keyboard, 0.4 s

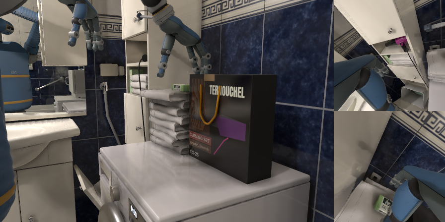R 59 1 1059, 0 100 0, 89 0 45, 154, tips 27 -17 196, 37 165 199, 7 168 199, -22 169 193. L -341 -121 1107, 0 100 0, -31 0 -95, 154, tips 26 17 196, 37 -167 198, 7 -168 200, -22 -169 194. Camera 1161, 0 15 99, 100 0 0

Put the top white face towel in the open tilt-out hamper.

R> a1 f33 x34 thumb -1 24 2 index 0 -15 2 middle 0 -19 1 ring 0 -22 0 L> x30 thumb 0 -19 2 index 0 20 1 middle 0 20 0 ring 0 20 0
